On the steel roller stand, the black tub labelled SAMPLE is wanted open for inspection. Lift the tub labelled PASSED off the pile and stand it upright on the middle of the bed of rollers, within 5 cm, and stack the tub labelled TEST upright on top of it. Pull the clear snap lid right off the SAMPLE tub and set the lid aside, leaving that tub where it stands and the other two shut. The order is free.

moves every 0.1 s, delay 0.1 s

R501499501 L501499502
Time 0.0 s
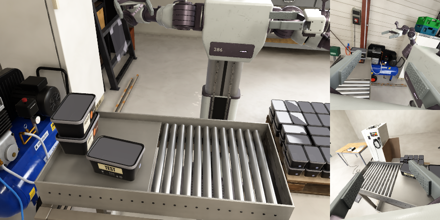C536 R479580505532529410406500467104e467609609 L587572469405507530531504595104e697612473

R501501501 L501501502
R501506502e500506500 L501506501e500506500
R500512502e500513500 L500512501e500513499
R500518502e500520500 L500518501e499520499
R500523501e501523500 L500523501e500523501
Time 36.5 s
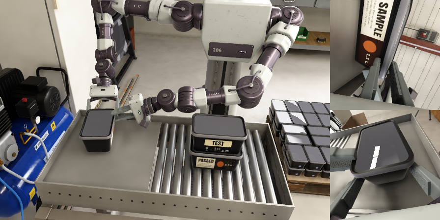C536 R442675471503550413400500496102e440587568 L451668466405531496469405499019e582637465

hold
hold
hold
hold
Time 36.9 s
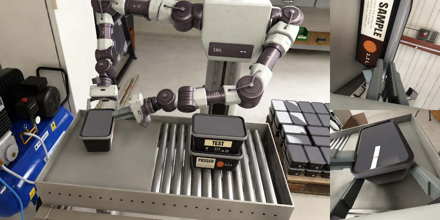C536 R442675471503550413400500496102e440587568 L451668466405531496469405499011e582637464

hold
L501498501
L501497501501500501500
L501495501
L501493501502500501500
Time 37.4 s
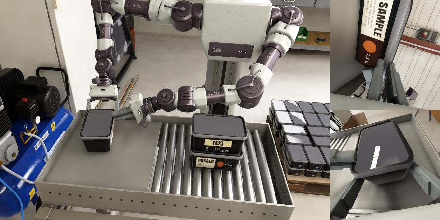C536 R442675471503550413400500496102e440587568 L451668466405532496468405499010e582637464

L501491502503500501500
L501489502503500502500
L500486502503500502500
L500482502
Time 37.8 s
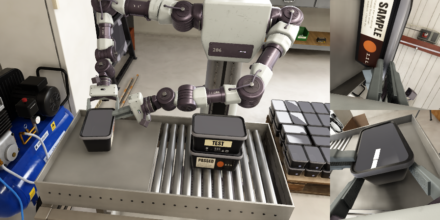C536 R442674471504549413400502496102e440586569 L451667466406533497467406497010e582636464

L500476503501500503500e498490495
L501474502499500502500
L504481500497500500500
L503482499
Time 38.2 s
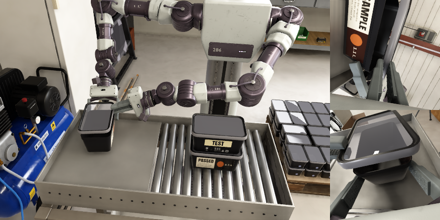C536 R442675471504550413400500496102e440587568 L450659467405531497470405496010e582632462

L502488500498500500500
L501493501
hold
hold
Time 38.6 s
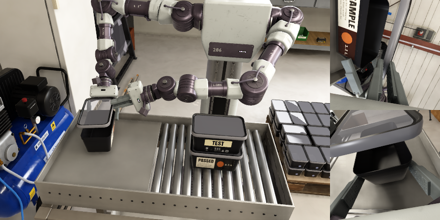C536 R442675471504550413400500496102e440587568 L451654466405531497469405499010e583630460

R501497501 L506499498500498499500
R499495501 L510500495500496498500
R494493499500502500500 L515499491501494497500
R488492497500504500500 L519499489501492497500
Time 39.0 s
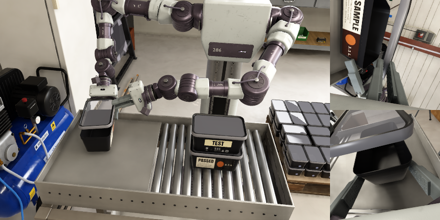C536 R442674471503550414400500496102e440586569 L452654465406532494468405498010e584630459

R480493495500506500500 L523499486501491496500
R475495493499508500500 L526500484501489495500
R474499493499508500500 L528500481501488494500
R476501494499508501500 L528502481501488494500
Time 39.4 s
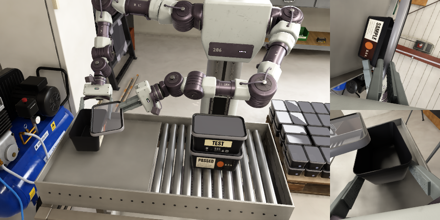C536 R433673469496550414400501505102e440586569 L461654459409538482463407492010e589630456

R483503496500505501500 L526507483501489494500
R490503498500504500500 L523513486501490495500
R496503500500502500500 L518520490501492496500
R500503501 L514528493501494497500
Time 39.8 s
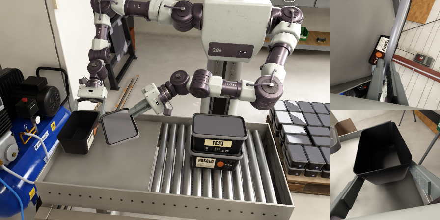C536 R427674467490550414401501512102e439588567 L470658452416545470458411485010e593631454

L509534496
L505536498e501511506
L503535500500499500500e499510507
L502530500
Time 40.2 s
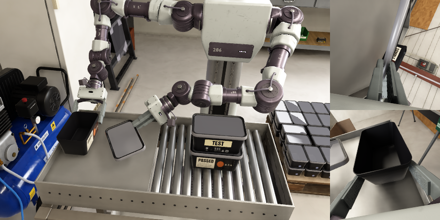C536 R427675467490550414401500512102e439588566 L473671450418547467457412482010e596636456

L502523502
L502516501
L501509501
L501506501
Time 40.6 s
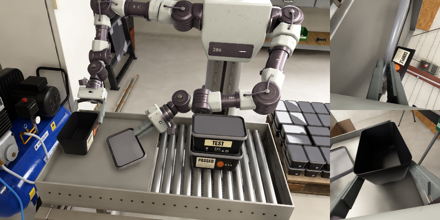C536 R427675467490550414401500512102e439588566 L473680450418547467457412482010e596639458

hold
hold
hold
R501499501500500500514 L502498501500500500514
hold
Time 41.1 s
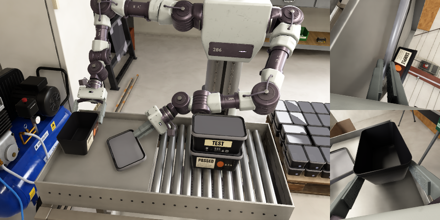C536 R427675467490550414401500512102e439588566 L473681450418547467457412482010e596640459

hold
L501499501
hold
hold
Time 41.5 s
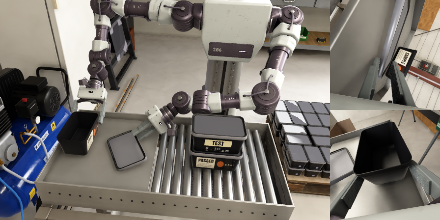C536 R426675467490550414401500512104e439588566 L473681450418547467456412482024e596640459

R502499503 L502499502
R502498507e501501506 L505499503
R503498514e502498508 L508498504
R503496520500500500500 L512494505
R504493526502500500500 L513485505500500499500
